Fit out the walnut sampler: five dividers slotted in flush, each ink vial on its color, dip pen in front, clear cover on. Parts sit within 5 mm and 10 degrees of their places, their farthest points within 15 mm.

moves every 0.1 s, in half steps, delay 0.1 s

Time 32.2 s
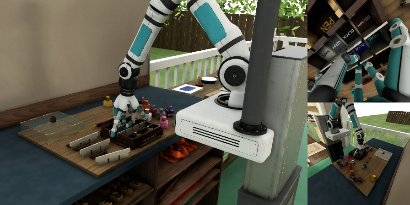C519 R473626549493600505423491563006t500490647i601468638m507508648r493509648l394467635e527479518

Rt500494499i503499498m503504499r498504499l500499500
Rt500494500i504498497m502504499r499503499l496497497
Rt500498500i510496493m501502499l495497496
Rm500501499l494497494
R503496500i506498495
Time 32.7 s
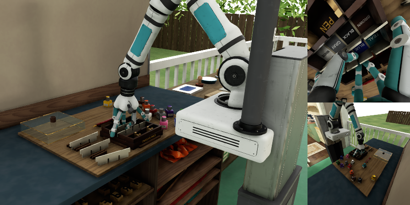C519 R473626549493600505423491563015t500484647i606466634m509512647r491512647l391465633e527479518

R503492500m499500500
R503482500i501500499l496499496
R503468497i504499496l496499496
R502458485500502500500i504499496
R500458467499504499500
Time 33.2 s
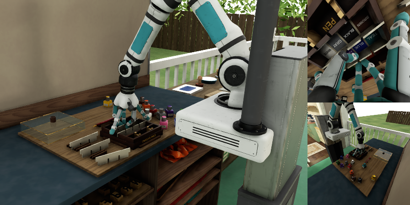C519 R473622549493600505423491563014t500485647i610464632m509512647r491512647l390464632e529477516

R496474439497506497500i504499496
R495490413499510496500i504499496
R494496401499512496500
R495498396497512497500
R495498396496514496500
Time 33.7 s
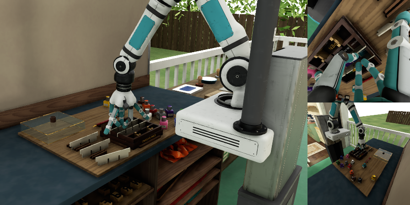C519 R471617530496600505428494569014t500485647i611464631m509512647r491512647l390465632e532473506

R495498396496514496500
R494498395496512496500
R494498398496512496500
R495498408499512496500
R496500420497510497500
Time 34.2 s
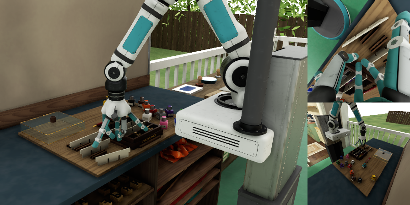C519 R469616501501600503437498578014t500485647i611464631m509512647r491512647l390465632e530472494

R498504448
R501506475499502499500
R502504490
hold
R503500503499500501500
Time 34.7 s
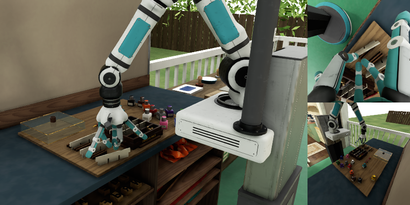C519 R469618488503600503441500581014t500485647i611464631m509512647r491512647l390465632e528473489

R503498503
hold
R503500500
R503506500
R503514500
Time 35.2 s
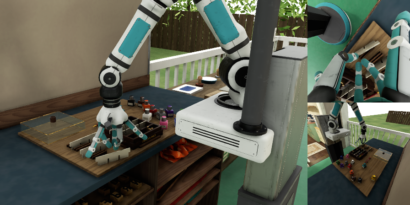C519 R469618488503600502441500581014t500485647i611464631m509512647r491512647l390465632e528473489

R501520501
R501524501
R503522500
R503516500t500502500i502499498m499498500r501499500l497499497
R503508500t500505500m497495500r503496500
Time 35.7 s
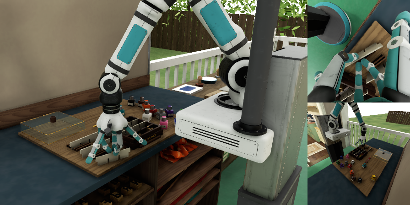C519 R468624488503600502441500581014t500485647i611464631m509512647r491512647l390465632e523476489

Rt500505500
Rt500505500m496495500r503496500
Rt500505500m495494502r504495500
Rt500500499m496496501r505494501
Rt500503499m496495496r504495500
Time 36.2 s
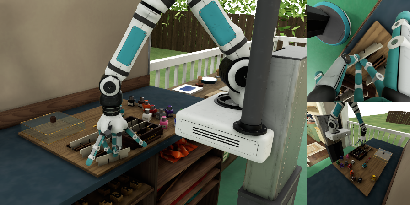C519 R468625488503600502441500581005t500491647i611464631m507508650r493509648l390465632e522477489

Rt500507496i500500499m494492492r505494495l498499498
Rt500512493i497501503m492491489r507493491l502500501
Rt500513492i494502505m491490490r508492491l505501504
R501496501t500511493i494502505l506502505
R501484501i494502505r507491493l504502503
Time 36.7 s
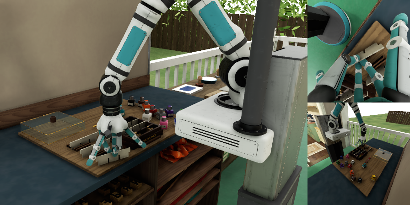C519 R468625488503600502441500581002t500492646i607465634m506507648r494508648l394465636e522477489

R503468503i494502504m492490493l503501502
R505450509500492500500
R505438517500480500500
R506450530499466501500m492489492
R505470541499454501500
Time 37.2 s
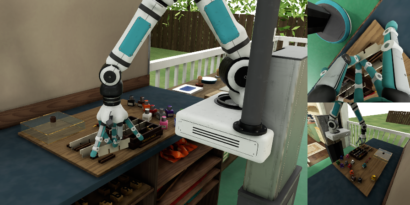C519 R468615490502600502435500576002t500493646i596469643m506507648r494508647l403468642e530472490

R503486551500448500500
R504494555500442500500
R504498555500440500500
R506498554500440500500
R506498554500440500500
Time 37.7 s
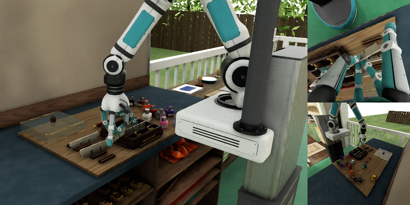C519 R469611504501600502406500535002t500493646i595469643m506507648r494508647l403468642e534470495

R506498554500440500500
R506498554501440501500
R507498556501440501500
R507500556501440501500
R506500554501440501500
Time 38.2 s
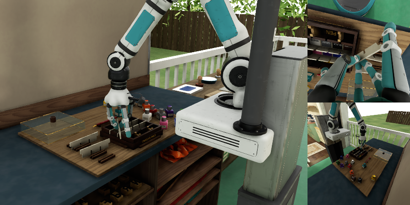C519 R470611519499600502403500478002t500493646i595469643m506507648r494508647l403468642e534470501

R506498554503440500500
R506498554503442500500
R505498547501448501500m492490493r508491493l497499498
R505500538500458500500
R504510523501474499500
